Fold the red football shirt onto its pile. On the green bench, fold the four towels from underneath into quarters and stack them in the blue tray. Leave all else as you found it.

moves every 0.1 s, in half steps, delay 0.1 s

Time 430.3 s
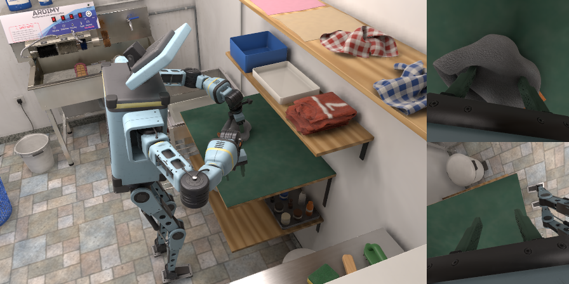C539 R508771519508600503403509478059e473711448 L520791636513597519528515405080e457735678

L497500513
L498500511500500500509
L498498511e498490509
L498498511500500500510
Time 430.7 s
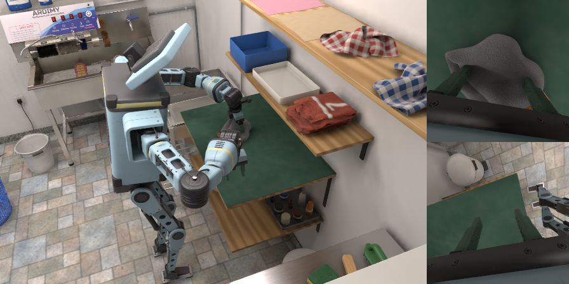C539 R508771519508600503403509478059e473711448 L520791638513597519528515405098e456735680

L496498511
L496500509
hold
hold
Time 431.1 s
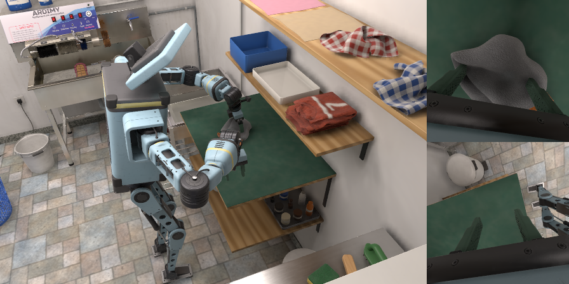C539 R508771519508600503403509478059e473711448 L519790640513597519528515405108e455734682

hold
hold
L500484502
L498466502500502502500
L494464501500512502500
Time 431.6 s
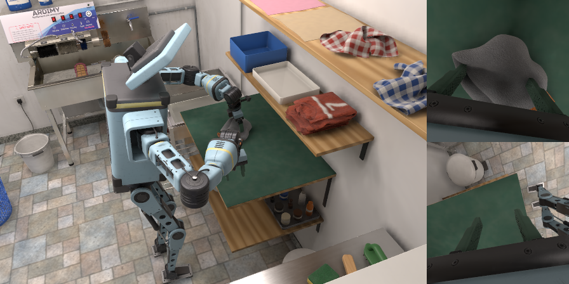C539 R508771519508600503403509478059e473711448 L519789641513597519528515405108e455733682

L488476501502522502497
L484482502502530502500
L482486502501534504500
L482490502501534504500
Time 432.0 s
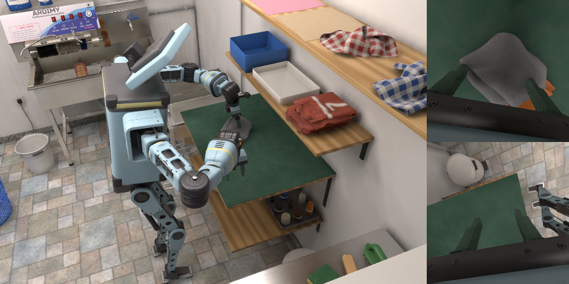C539 R508771519508600503403509478059e473711448 L517783641515597518514516402105e454730685

L482494502501534504500
L480494502500534502500
L480494502500534502500
L482494502501534504500
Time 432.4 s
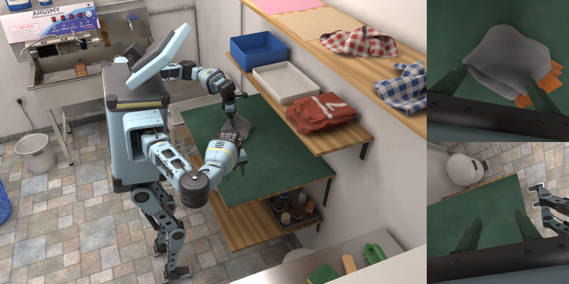C539 R508771519508600503403509478059e473711448 L513781641516598514488516402105e451729690

L482494502501536504500
L482492502501536504500e486486520
L480492502501534504500e486484520
L480494502501534504500
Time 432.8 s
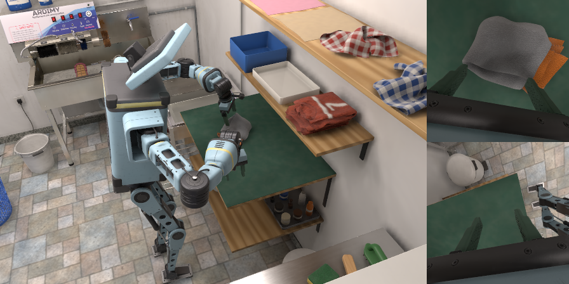C539 R508771519508600503403509478059e473711448 L509780642517598510462516409105e448727694

L480496502501534504500
L484494502500534502500
L486494501500534502500
L486496501500534502500
